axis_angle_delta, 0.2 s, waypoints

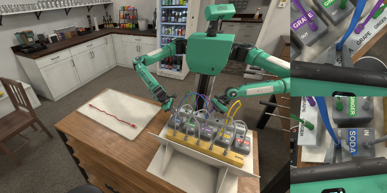R 601 -63 70, -10 59 -80, 99 16 0, 14. L 518 137 69, 40 -47 -79, -77 -64 -1, 14. Base. Camera 1363 164 775, -70 -43 -57, -49 87 -5

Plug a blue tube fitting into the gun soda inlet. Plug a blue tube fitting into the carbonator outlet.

right position: 0.1 0.1 0.1; rotation: 0.19 0.98 -0.02 0.8; gripper: 0.0
left position: 0.1 0.0 0.1; gripper: 0.0
base: 0.0 0.0 0.0
